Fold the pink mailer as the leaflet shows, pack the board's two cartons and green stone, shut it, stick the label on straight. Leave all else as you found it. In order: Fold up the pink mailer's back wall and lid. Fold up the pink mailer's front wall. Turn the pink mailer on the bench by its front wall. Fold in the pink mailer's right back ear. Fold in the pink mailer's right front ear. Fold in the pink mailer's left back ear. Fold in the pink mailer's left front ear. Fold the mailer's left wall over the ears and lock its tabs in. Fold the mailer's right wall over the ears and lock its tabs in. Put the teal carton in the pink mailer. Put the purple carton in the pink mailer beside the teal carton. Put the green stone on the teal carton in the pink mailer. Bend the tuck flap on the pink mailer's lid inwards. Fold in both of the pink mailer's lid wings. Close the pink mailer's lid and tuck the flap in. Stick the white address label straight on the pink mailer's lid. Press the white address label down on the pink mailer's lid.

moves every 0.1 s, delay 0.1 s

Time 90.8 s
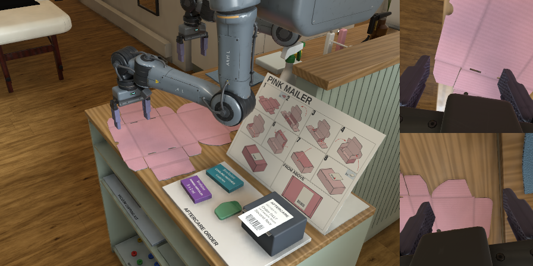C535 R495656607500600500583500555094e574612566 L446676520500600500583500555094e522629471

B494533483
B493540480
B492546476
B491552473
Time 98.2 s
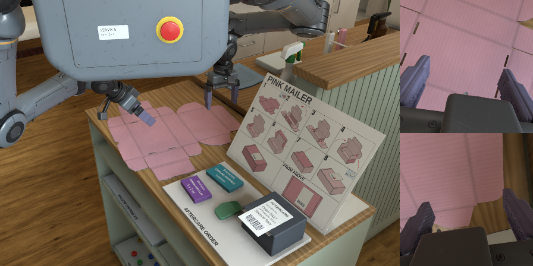C535 R521680556500600501591500541094e575586512 L456677533550580534556500417094e384626442

hold
hold
hold
R500500500500500500460 L503516496
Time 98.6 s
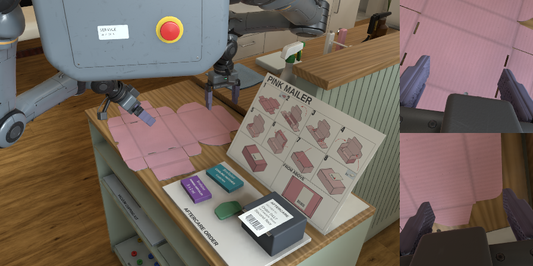C535 R522680556500600500591500541094e575585513 L456677533550580534556500417094e384626442

R500500500500500500460 L506532492499501500500
R501500499500500500460 L508537489
L506535492
R500500501500500500460 L504529494
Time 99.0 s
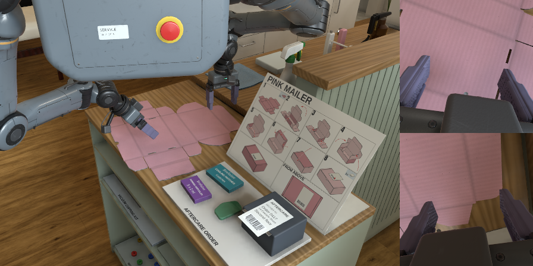C535 R522680556500600500591500541079e575585513 L458690530550580533555499417094e385626440

R500500500500500500460 L502521496
R500500500500500500460 L501515498
R500500500500500500460 L499511500
R500500500500500500472 L494506508
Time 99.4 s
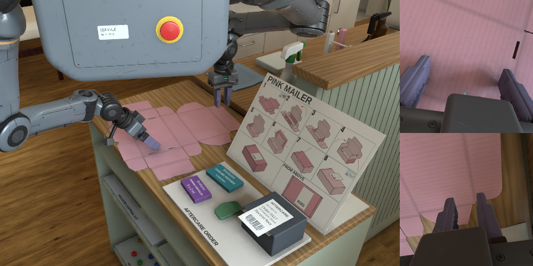C535 R522680556500600500591500541021e575585513 L459699528550580533556500417094e387627440

L488506515
L483506520
L481506520
L481506520
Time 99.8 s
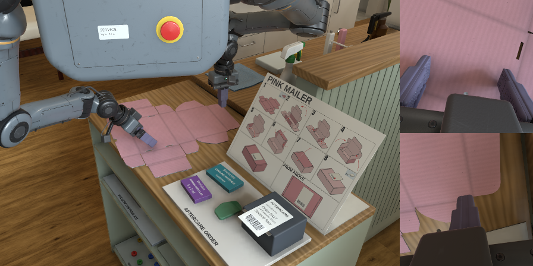C535 R522680556500600500591500541000e575585512 L455699534551579534555500417094e386626443

L481506520
L481506520
L481506520
L482506520
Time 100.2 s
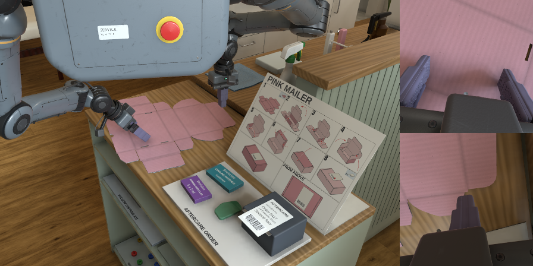C535 R522680556500600500591500541000e575585513 L449699542551579533555500417094e385625450

L482506519
L482506519
L483506518
L488506512
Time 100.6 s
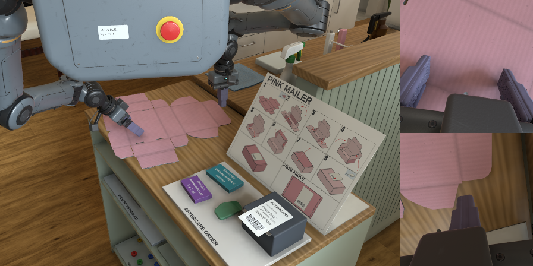C535 R522680556500600500591500541000e575585513 L442699550551579534555500417094e384623457

hold
hold
hold
R500514497500502500500
R501529493500504500500
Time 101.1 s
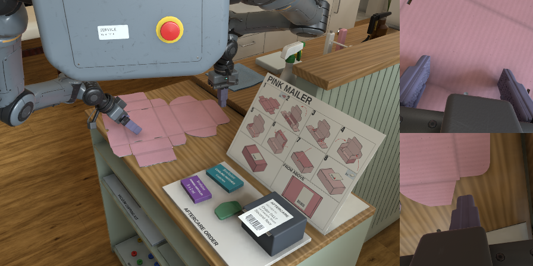C535 R522680556500600500591500541000e575585513 L441699552551579533555500417094e384622460

R501535490500504500500
R501533491500504500500
R500528493500504500500
R500522495
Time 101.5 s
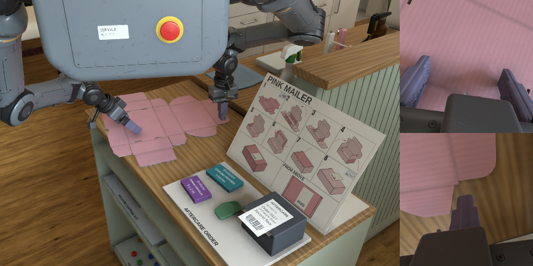C535 R522693553500600500594500535000e572591510 L441699552551579533555500417094e384622460

R499516498501501500500
R499511499
R497505498
R495501498
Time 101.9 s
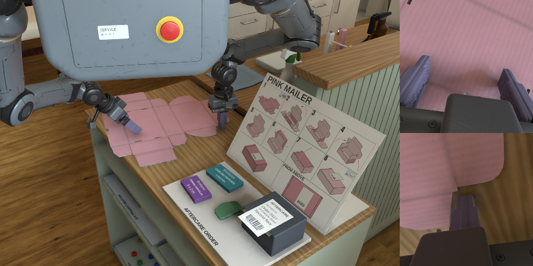C535 R522701551500600500594500533000e570595509 L441699552551579533555500417094e384622460

R494500498
R495499499
R497494499
R498488499
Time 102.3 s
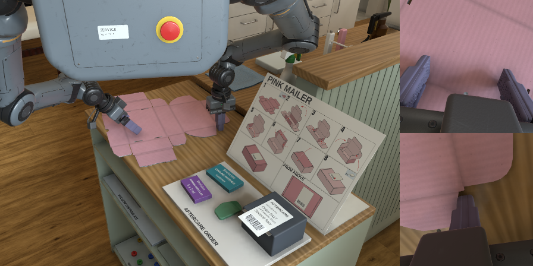C535 R520701551501600500594499533000e569595509 L441699552551579533555500417094e384622460

R497483499
R496480499
R494476499e506489504
R492473498
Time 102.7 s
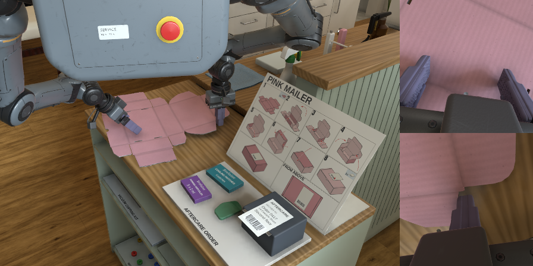C535 R520695550501600500594499533000e572593509 L441699553551579533555500417094e384622460

R490470497
R488470496
R486469495e500485511
R488473495e499480515
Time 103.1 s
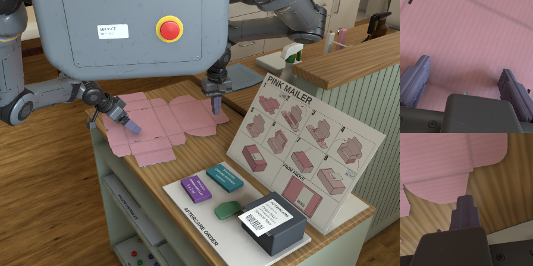C535 R515682549500600501594500533000e573589511 L440699553551579534555500417094e384622460

R503489501e504482509
R518508506e508492500
R522524506e506502495
R517534505e500510493
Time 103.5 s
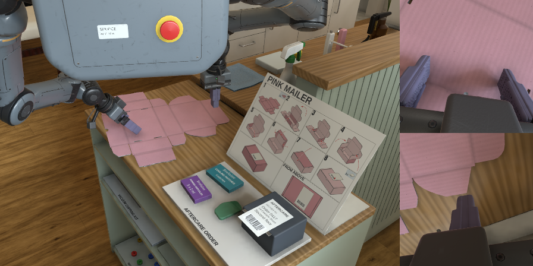C535 R516677550500600500594499533000e575582514 L440699553551580533555500417094e384622460

R511537503e495516492
R508535502
R505522501
hold
